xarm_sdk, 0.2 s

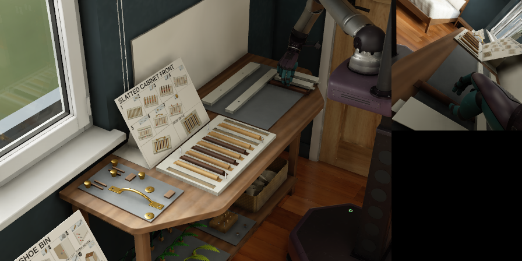R 481 -243 48, 0 3 -100, -1 100 3, 28, tips 15 26 124, 24 68 125, 7 69 125, -10 40 66, -21 39 60. Base. Camera -543 1997 1382, 48 -69 -55, -83 -56 -1
arm.set_servo_cartesian([480.9, -242.7, 47.9, 178.2, -0.1, -179.2])
arm.set_gripper_position(247)
arm.move_thumb(14.9, 25.5, 124.1)
arm.move_index(23.9, 68.2, 125.5)
arm.move_middle(6.7, 68.5, 125.4)
arm.move_ring(-9.7, 40.0, 66.1)
arm.move_little(-21.1, 38.8, 59.7)
base.move(0.0, 0.0, 0.0)

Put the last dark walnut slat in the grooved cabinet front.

arm.set_servo_cartesian([476.5, -247.9, 37.2, 178.2, -0.1, -179.2])
arm.set_gripper_position(211)
arm.move_thumb(14.9, 29.5, 123.1)
arm.move_index(23.8, 65.2, 124.5)
arm.move_middle(6.6, 65.5, 124.4)
arm.move_ring(-9.8, 39.9, 65.6)
arm.move_little(-21.1, 38.8, 58.7)
base.move(0.1, 0.0, 0.0)
